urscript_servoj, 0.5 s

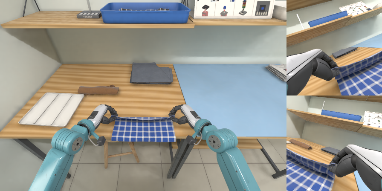R joints 9 13 -8 114 32 -42 12, 533 -131 858, 39 53 -75, 89 0 46, 0, tips 16 41 122, 20 54 124, 4 53 123. L joints 9 13 -12 117 19 -44 19, 532 133 859, 43 -43 -80, -88 0 -47, 0, tips 15 -43 123, 21 -54 125, 4 -53 124. Torso joints 271. Base. Head 0 43. Camera 165 0 1332, 73 0 -68, 0 -100 0
servoj([0.1588, 0.2281, -0.1472, 1.9852, 0.5598, -0.7370, 0.2044]) # right
rq_move(255) # right
set_thumb([0.016, 0.041, 0.122]) # right
set_index([0.020, 0.054, 0.124]) # right
set_middle([0.004, 0.053, 0.123]) # right
servoj([0.1554, 0.2298, -0.2039, 2.0378, 0.3307, -0.7722, 0.3335]) # left
rq_move(255) # left
set_thumb([0.015, -0.043, 0.123]) # left
set_index([0.021, -0.054, 0.125]) # left
set_middle([0.004, -0.053, 0.124]) # left
set_torso([0.271])
set_base([0.000, 0.000, 0.0000])
set_head([0.0006, 0.7493])

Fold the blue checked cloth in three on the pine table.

servoj([0.0966, 0.2458, -0.1609, 1.9874, 0.5820, -0.6129, 0.1512]) # right
set_thumb([0.016, 0.050, 0.119]) # right
set_index([0.020, 0.048, 0.121]) # right
set_middle([0.004, 0.052, 0.123]) # right
servoj([0.0829, 0.2364, -0.2088, 2.0388, 0.3177, -0.6372, 0.3026]) # left
set_thumb([0.017, -0.052, 0.119]) # left
set_index([0.021, -0.046, 0.122]) # left
set_middle([0.004, -0.052, 0.123]) # left
